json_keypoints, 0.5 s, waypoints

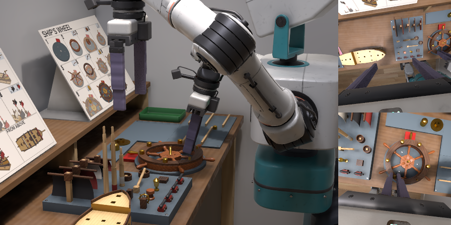R 329 -43 64, 25 0 -97, -1 -100 0, 14. L 380 290 289, 0 0 -100, 0 -100 0, 128. Base. Camera 1 1392 584, 25 -93 -27, -97 -26 -1
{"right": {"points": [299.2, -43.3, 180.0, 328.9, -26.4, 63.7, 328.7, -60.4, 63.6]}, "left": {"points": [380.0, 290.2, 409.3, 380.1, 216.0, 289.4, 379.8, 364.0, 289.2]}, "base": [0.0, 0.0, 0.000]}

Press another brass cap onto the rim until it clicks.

{"right": {"points": [299.5, -42.8, 173.2, 327.8, -32.8, 56.6, 327.5, -52.8, 56.5]}, "left": {"points": [380.2, 290.3, 409.6, 380.3, 216.0, 289.8, 380.1, 364.0, 289.5]}}
